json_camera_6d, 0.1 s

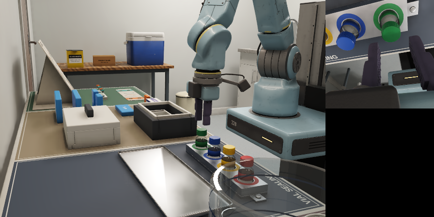R 105 27 790, -1 97 24, -33 -23 92, 34. Camera 308, 1 -97 -23
{"arm": {"position": [0.105, 0.027, 0.790], "rotation": [-0.944, 0.067, -0.323, -0.329, -0.230, 0.916], "gripper": 0.034}}

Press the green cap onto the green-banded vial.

{"arm": {"position": [0.105, -0.008, 0.780], "rotation": [-0.944, 0.069, -0.323, -0.330, -0.230, 0.916], "gripper": 0.034}}
